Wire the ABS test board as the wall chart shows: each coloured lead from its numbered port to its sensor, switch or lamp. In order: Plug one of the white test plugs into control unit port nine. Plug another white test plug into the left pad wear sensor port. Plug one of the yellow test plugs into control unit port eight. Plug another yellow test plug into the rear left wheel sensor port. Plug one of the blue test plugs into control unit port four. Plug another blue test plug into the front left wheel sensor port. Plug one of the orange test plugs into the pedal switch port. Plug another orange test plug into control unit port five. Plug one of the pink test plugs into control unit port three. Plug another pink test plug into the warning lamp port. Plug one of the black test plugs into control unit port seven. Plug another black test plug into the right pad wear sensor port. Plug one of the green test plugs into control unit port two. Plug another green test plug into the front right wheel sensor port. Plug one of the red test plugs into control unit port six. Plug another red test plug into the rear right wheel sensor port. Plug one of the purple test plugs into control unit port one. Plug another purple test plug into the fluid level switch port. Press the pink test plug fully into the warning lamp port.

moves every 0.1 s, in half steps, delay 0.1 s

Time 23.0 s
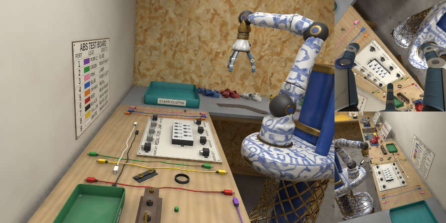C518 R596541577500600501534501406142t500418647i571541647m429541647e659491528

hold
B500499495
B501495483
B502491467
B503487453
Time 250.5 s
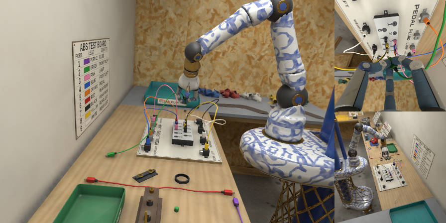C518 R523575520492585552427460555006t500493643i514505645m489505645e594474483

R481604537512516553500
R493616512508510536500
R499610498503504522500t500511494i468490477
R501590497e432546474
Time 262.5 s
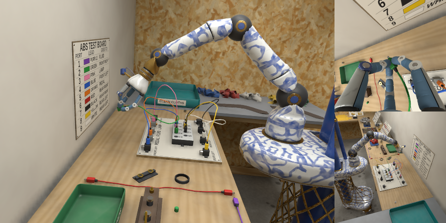C518 R460571491447583484562551560006t500493643i513504646m488504646e569491496

R533424601539484479500t500512493i469489477
R537458618541482475500
R539484626541480472500
R542496629539478471500
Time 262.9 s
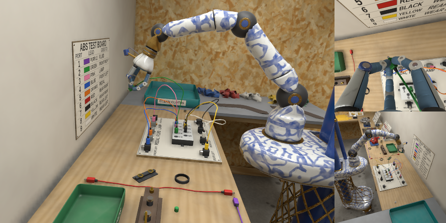C518 R468561516463593503558521579006t500493643i513504646m488504646e570490497

R543500631539478471500
R543500631537480470500t500511494i468489477m530489479
R543500631536480468500
R542500629534478468500
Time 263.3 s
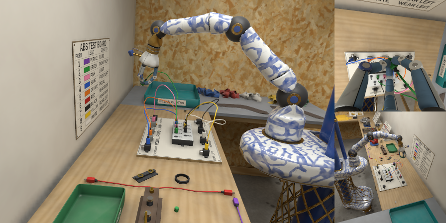C518 R478561544481595524545487588006t500493643i513504646m488504646e566496503

R543502631532478466500
R542506629533480463500i467489476m530489478
R539516626533480463500
R532552604530480463500
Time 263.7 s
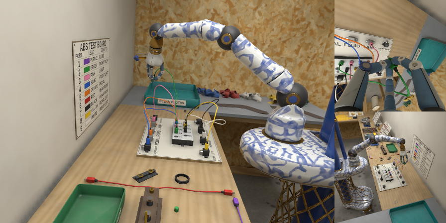C518 R487562573500590544524458587006t500493643i513504646m488504646e561506510

R526592577528482464500
R512620543523486470500t500510494
R503630515518490476500e466564496
R498626501512492482500
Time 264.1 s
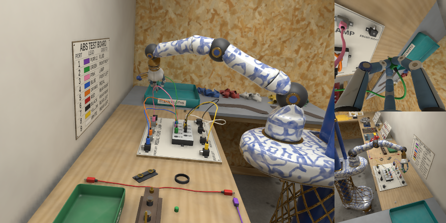C518 R491585584514580558503441581006t500493643i513504646m488504646e553519511

R499614498508494490500
R500592500504496495500t501509495i467490475m531489477
R499572498
R499550498
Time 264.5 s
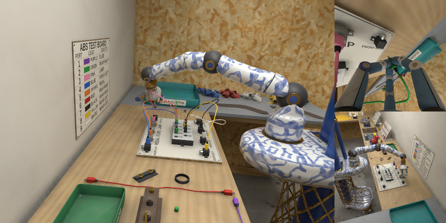C518 R491606584517578561498439579006t500493644i513504646m488504646e549530511

R500532500
Rt500516490i471486480m528486480
R500504500
R500500500
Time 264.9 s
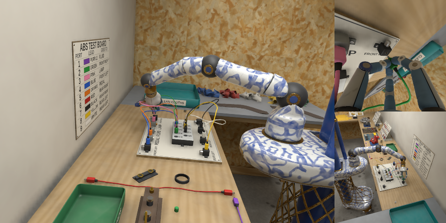C518 R491610584517578561498439579006t500494643i513504646m488504646e549533511

hold
hold
hold
hold
R499500503498500504500
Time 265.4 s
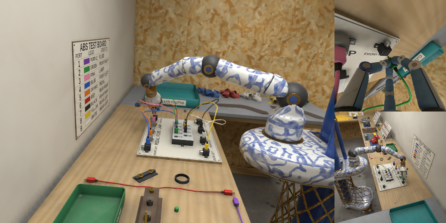C518 R491610584516578561498439579006t500493643i513504646m489504646e549533511

R501502504496500505500
R502506503496500505500
R500512500
R500514500
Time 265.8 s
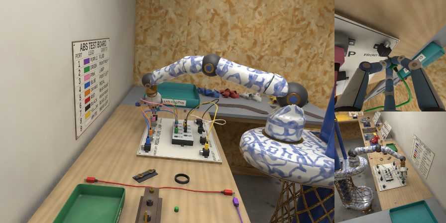C518 R491611584514579559500440580006t500493643i513504646m489504646e549532512

R500514500
R500514500
R500518500
R501524502
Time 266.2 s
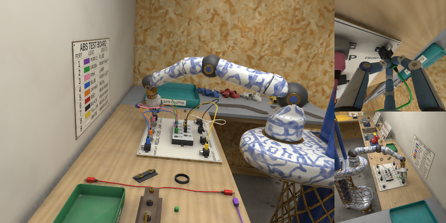C518 R491614584514579559500440580005t500494643i513504646m489504646e549533512

R501526502i470486478m528485479
R501524502
R499516503
R499506503
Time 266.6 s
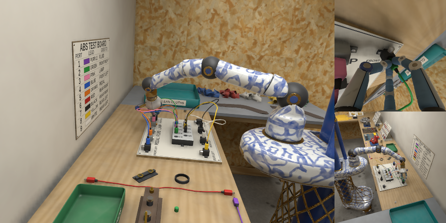C518 R491616584514579559500440580005t500495642i513506646m488504646e548535512

R499500503
R501498502
R501500502
hold
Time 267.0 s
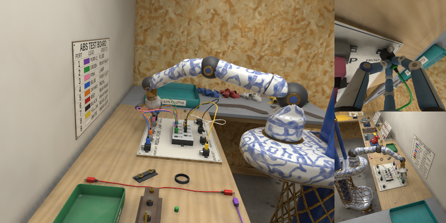C518 R491615584514580559500441580005t500495643i513505646m488503646e549534512

hold
Rt500508495i484492491m516493491
Rt500501500i499500500m501500500
Rt500499500i501500500m499500500
Rt500499500i501501500m499501500
Rt500498499i501501499m499501499
Rt500497499i501501499m498501499
Rt500489502i505504500m495505500
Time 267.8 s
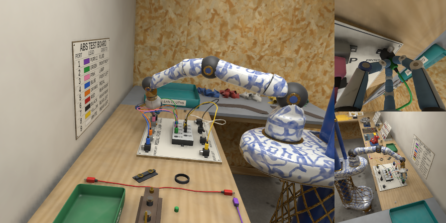C518 R491615584514580559500440580010t500492643i516506647m486504646e549534512

Rt500487503i505505500m495505500
Rt500491503i502504500m497505501
Rt500491503
Rt500491504
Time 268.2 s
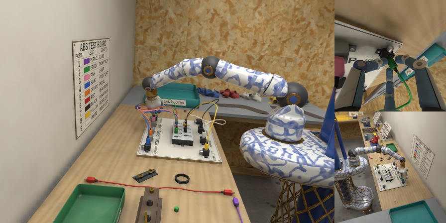C518 R491615584514580559500440580023t500485644i519511646m481510646e549534512

R499502498t500490504
R497490492t500489504
R495474479t500488504
R494450466t500497501
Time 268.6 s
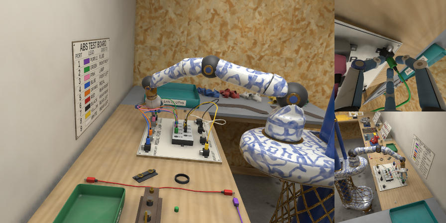C518 R490613583514580559500440580029t500476647i519511646m481510647e549532511

R491428455
R490406456498496497500t500502500
R491386462495488493500t500502499
R495372472494476487500t500503499
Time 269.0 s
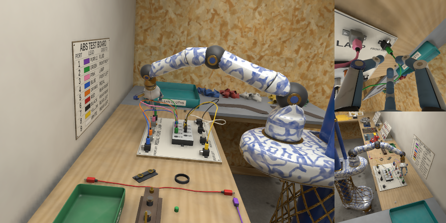C518 R488593574512580559495441581029t500476648i519511646m481510647e552519505

R499364484490464482500
R499372484487450477500
R496390469488440475500
R491422448489434473500e538446496
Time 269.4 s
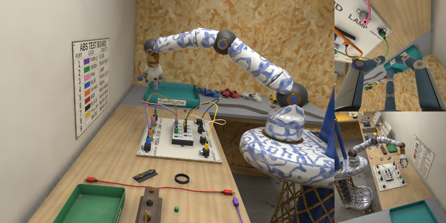C518 R487566569504583556458451576027t500478647i519511646m481510647e560504504

R485462425491432472500
R482488413492430474500
R479498405495430475500
R481498404498430475500
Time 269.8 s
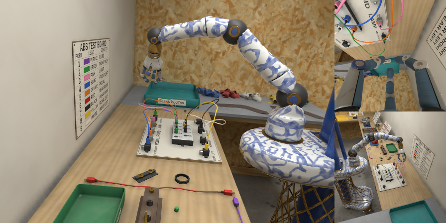C518 R483561550493586551416467544027t500478647i519511646m481511647e566495500

R481500404500430478500
R481500404501428480500
R481500404503428479500
R481500404505428479500
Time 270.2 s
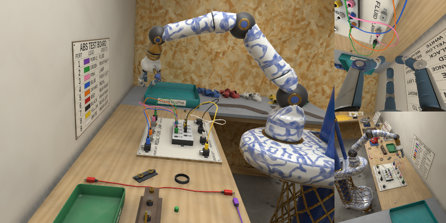C518 R479561529480587545402482492027t500478647i519511646m481511647e570490495

R479500405508428483500
R480500407512428485500
R481500404513428487500
R481500404514430485500
